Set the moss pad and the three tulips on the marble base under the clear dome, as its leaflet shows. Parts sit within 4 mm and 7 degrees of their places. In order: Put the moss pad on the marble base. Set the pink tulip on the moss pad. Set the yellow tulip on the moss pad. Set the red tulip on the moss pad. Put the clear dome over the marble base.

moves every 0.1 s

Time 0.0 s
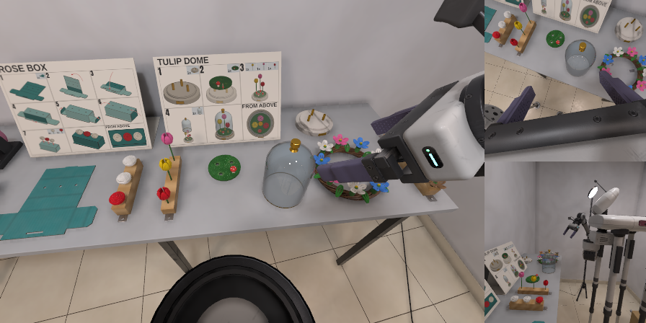C549 R539554297470581550578491562110e588580225 E494550

hold
R500498500
R500491500e500491500
R500483500e500483500
R500475500e500476501
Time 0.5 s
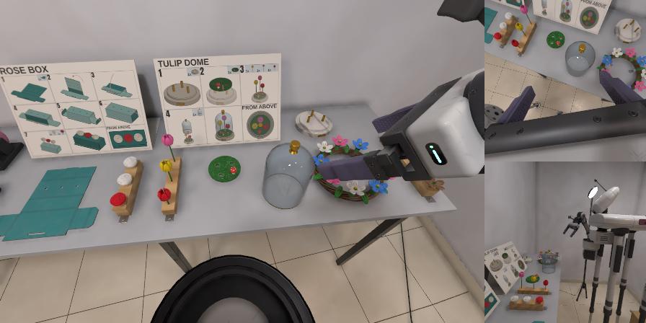C549 R539553297470581550578491562110e588579225 E494550

R500474500e500474501
R500476500e500476500
R500480500e500480500
R500481500e500481500
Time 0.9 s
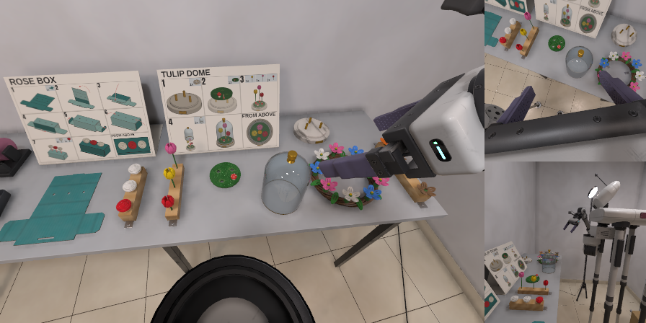C549 R539552297470581550578491562110e589578225 E494550

R500481500e500481500
R500481500e500481500
R500482500e500482500
R500486500e500486499
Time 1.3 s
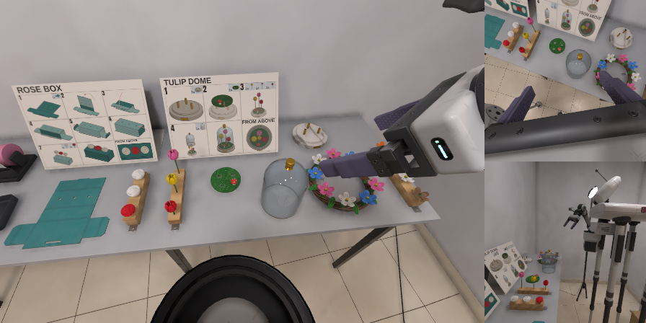C549 R539551297470581550578491562110e589577225 E494550

Re500492498
hold
hold
hold
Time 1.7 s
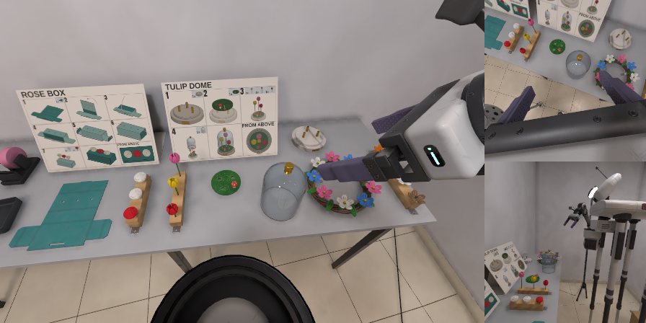C549 R539553297470581550578491562110e588579225 E494550

hold
hold
B500499499
B501495495
B503489490
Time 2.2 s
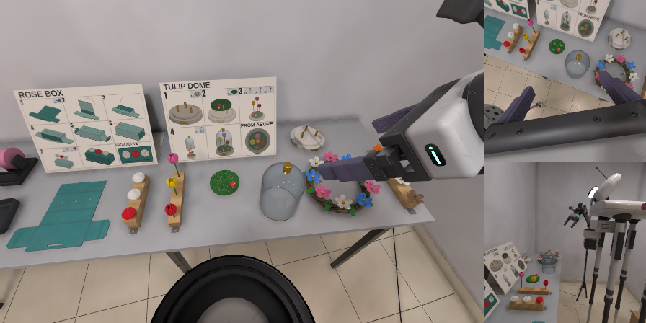C549 R539553297470581550578491562110e588579225 E494550

B504483485
B505477481
B506472476
B507467472
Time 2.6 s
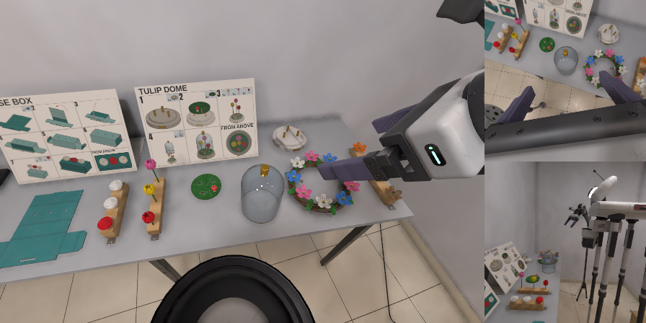C549 R539553297470581550578491562110e587579225 E494550

B507464468
B508460465
B509458463
B509456461
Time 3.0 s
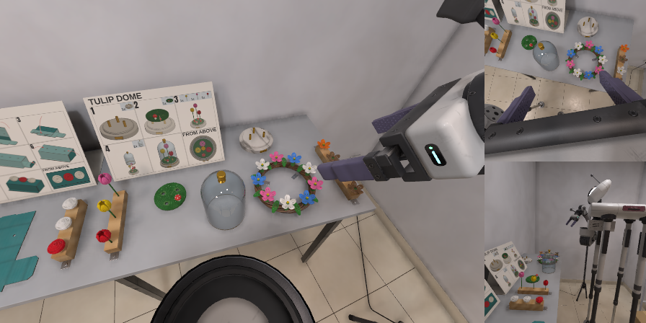C549 R539553297470581550578491562110e586579225 E494550

B509454460
B509453459
B509454460
B509455460
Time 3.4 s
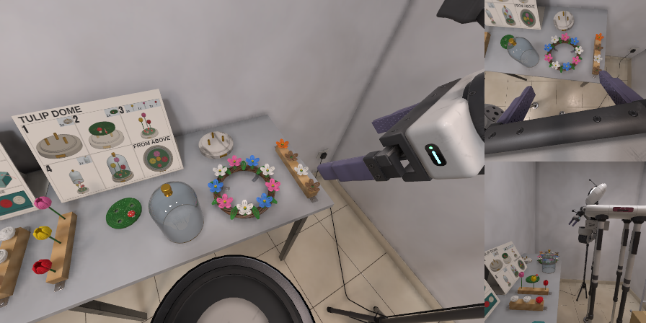C550 R539553297470581550578491562110e586579225 E494550

B509457462
B508459464
B508462467
B507466470
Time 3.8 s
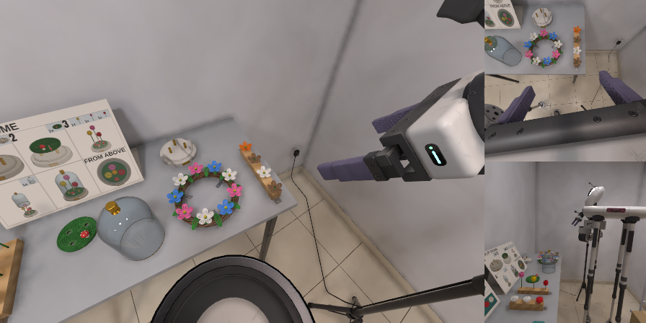C549 R539553297470581550578491562110e586579225 E494550

B506470474
B505475478
B504480483
B503486487
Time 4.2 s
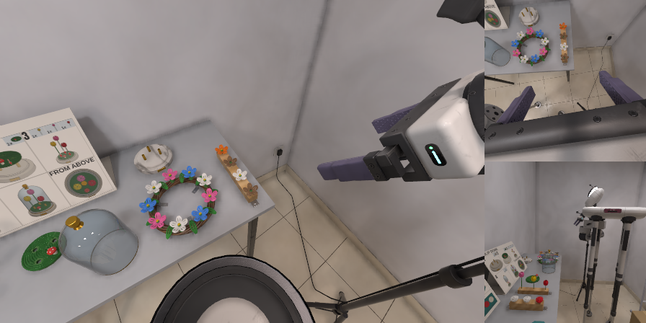C549 R539553297469581550578491562110e587579225 E494550

B502492493
hold
hold
hold
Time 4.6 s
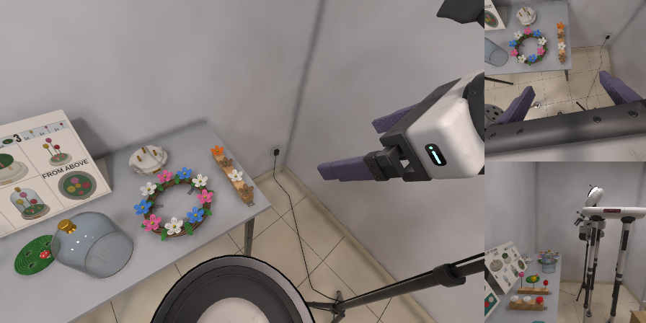C549 R539553297470581550578491562110e589579225 E494550

hold
hold
E505500
E526501
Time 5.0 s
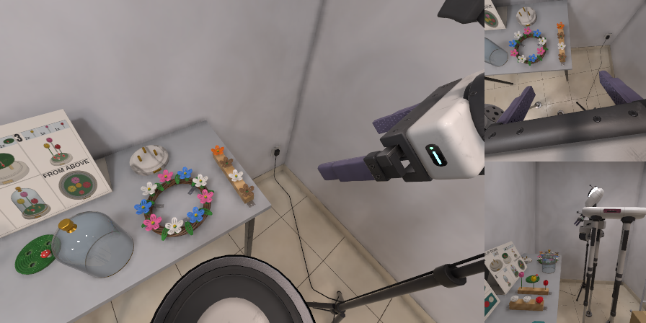C549 R539553296470581551578491561110e588579224 E495550

E558503
E593505
E617506
E623506
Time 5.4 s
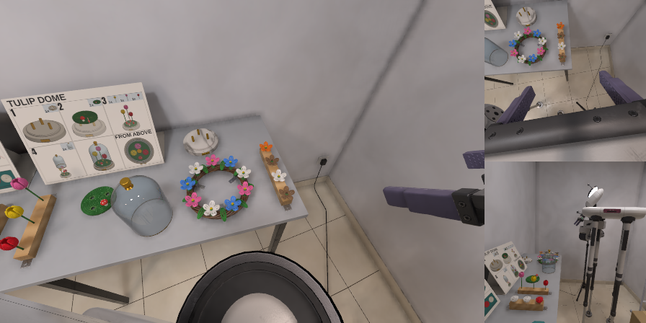C551 R561553279490581558595491530110e581578195 E515551

E610505
E578504
hold
hold
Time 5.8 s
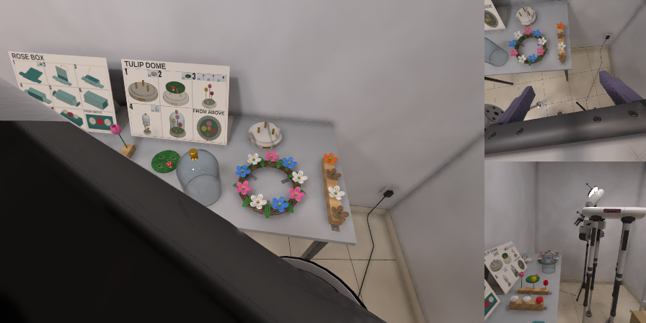C551 R574552258509581558600491498110e566578171 E534552

hold
hold
hold
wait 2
R498502504500498500500e499499499
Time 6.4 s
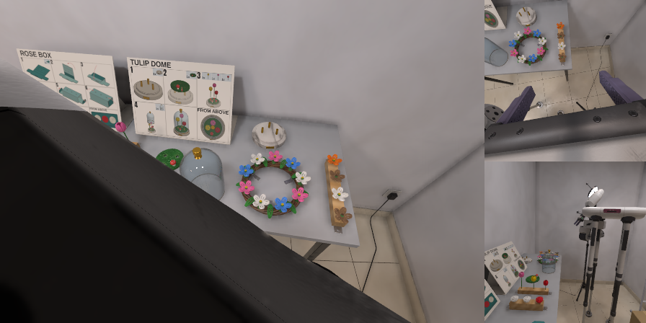C551 R574552257509581558600491497110e566578171 E534552

R495505508500495500494e498499498
R491508515500492500500e498497498
R488512521500488500487e499494500
R483515529500484501500e511499508
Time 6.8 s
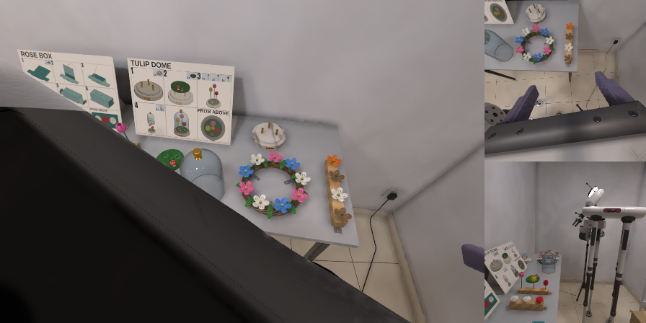C551 R570557264501581559599491510097e565577170 E534552

R479519535500481501493e522503517
R476520540500480501500
R475521542500479501493
R473521542500479501500
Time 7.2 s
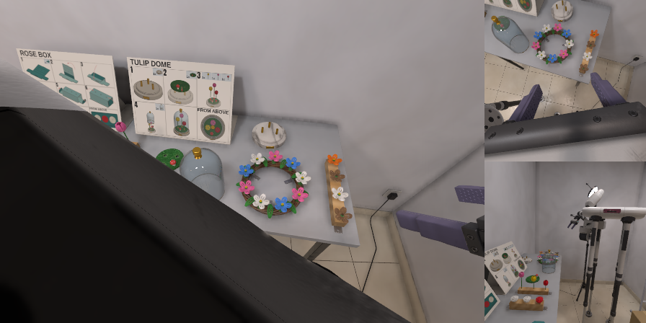C551 R561564280484581556592493538083e576578179 E534552

R472521543500478501492
R470521543500479500500
R468521544500479500493
R466521544500479501500
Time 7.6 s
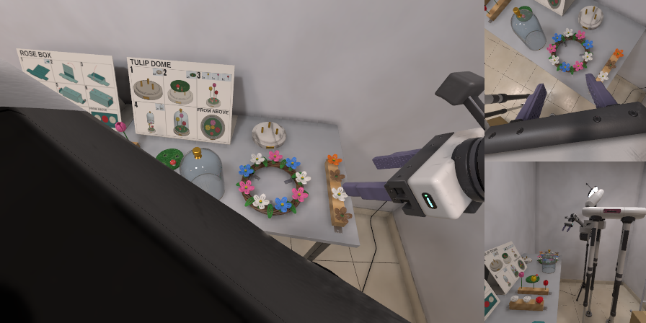C551 R548573297467581548577494563068e590578197 E534552

R465521544500479501494
R464521543500479501500e524496558
R463520542500480500493
R462520541500481500500
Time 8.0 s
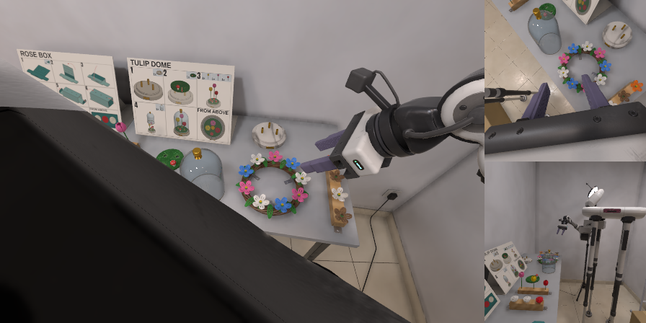C551 R534581314454581536556495583055e600576221 E534552

R460520541500481500500
R460519540500481501500
R459519538500481500500
R458519536500482500500
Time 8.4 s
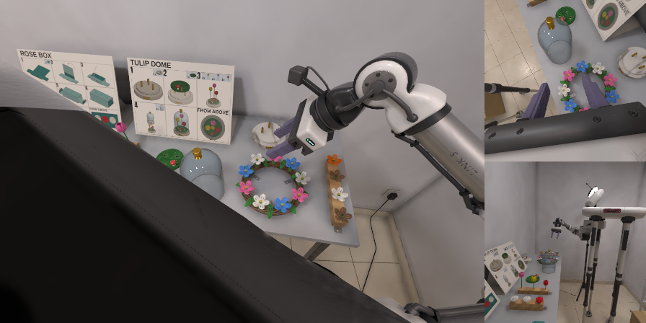C552 R517589329446581522532496595055e602576249 E534552

R456519535499482500500
R456519535499482500500
R455518534500482500500
R454518532500482500500
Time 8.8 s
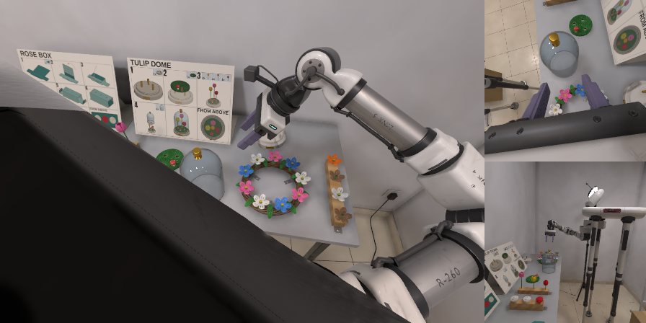C552 R499597342442581506506497600055e596576276 E534552

R453518530500482500500
R452518528500482500500
R452518526500483500500
R451518525499483500500
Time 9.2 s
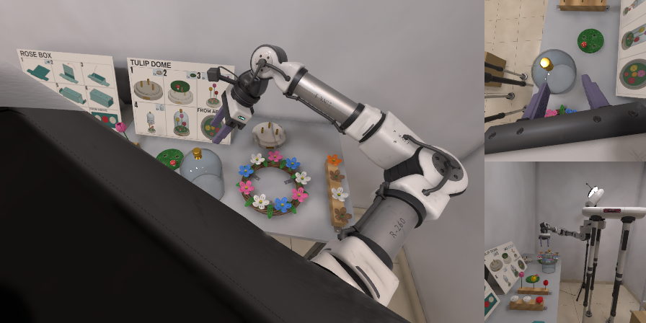C552 R480604353442581490481498598055e583578300 E534552

R450518524499483500500
R449519522500483500500
R449519519500483500500
R448519517500483500500
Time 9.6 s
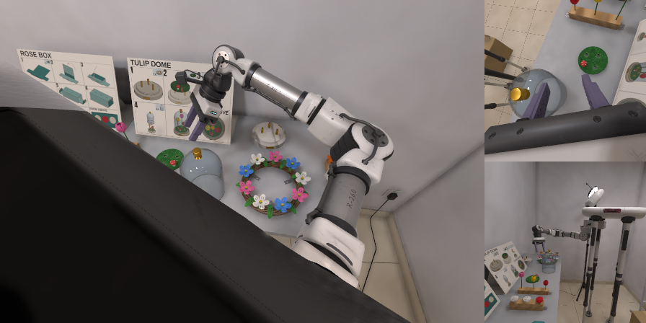C551 R460611361447581475458500591055e562581319 E534552

R449521514500483500500
R453528512500484500500
R460536509500487499500
R471541507500490499500
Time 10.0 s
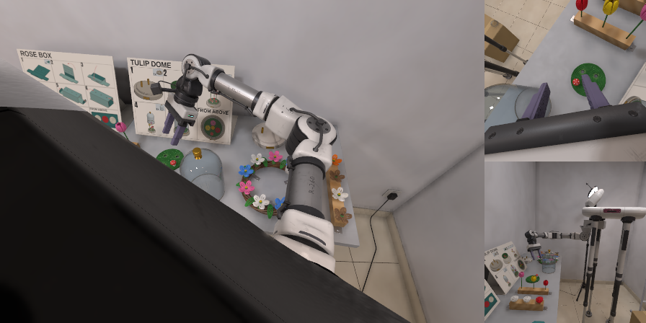C552 R442623366453581464440500580055e540585329 E534552

R480541505500494500500
R490537503500497500500
R495531501501498500500
R498522501
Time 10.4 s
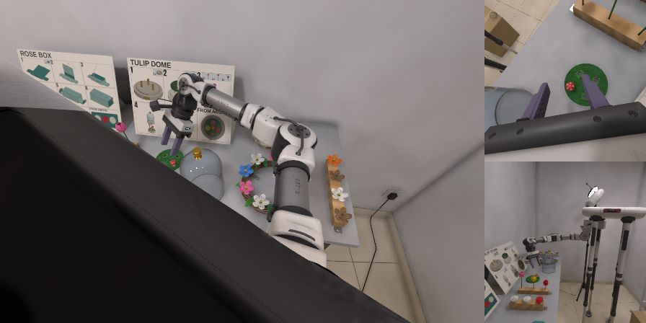C552 R438637367455581462435500576055e532591331 E534552

R499515500
R500507500
hold
R500500500
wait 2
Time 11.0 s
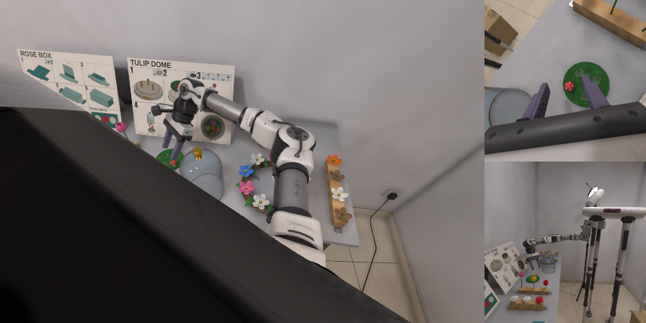C551 R437640367455581462436500576055e532593330 E534552

R499506500500500500497
R499512499
R497522498
R497528498
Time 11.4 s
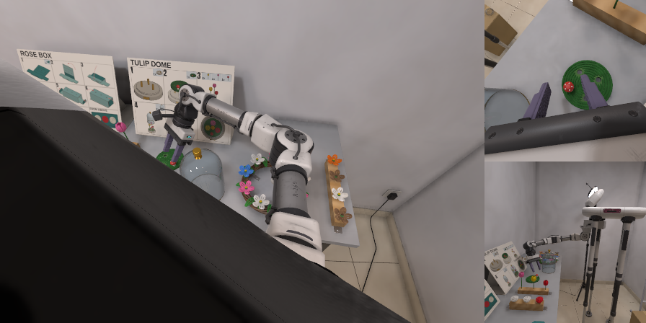C551 R437646366455581462435500576052e531596330 E534552

R497529499499500500497
R499525500
R499519499500500500497
R500514499
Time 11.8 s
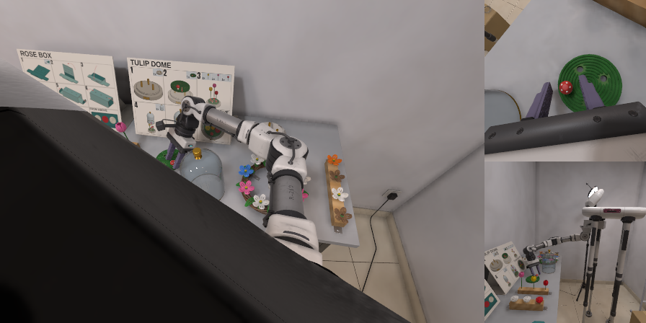C552 R436655366455581462435500576046e529601329 E534552

R500508500501500500497
hold
R500500500500500500497
hold
